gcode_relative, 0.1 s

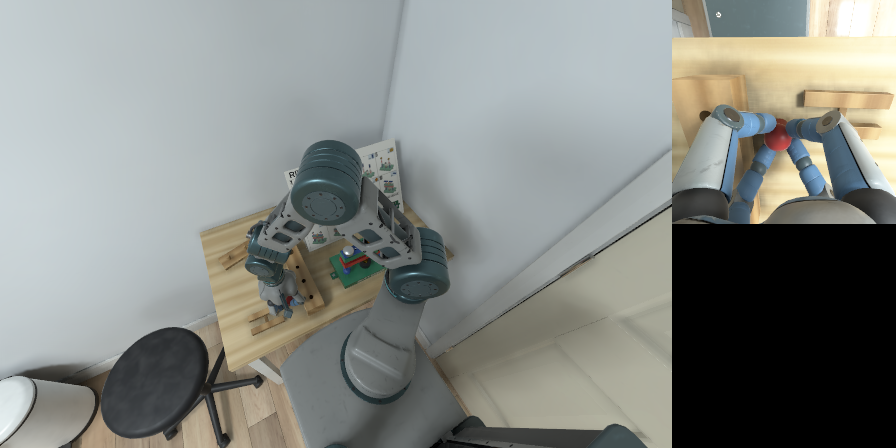R 346 126 32, 0 -3 -100, 72 69 -2, 24, tips 0 -26 156, 16 0 156, 0 17 156, -28 0 157. Base. Head -28 52. Camera 6 128 794, 54 -29 -79, -47 -88 0

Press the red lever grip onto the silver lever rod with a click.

G91 G1 X0.9 Y-0.4 Z9.8 A0.0 B0.0 C0.0 S9.1
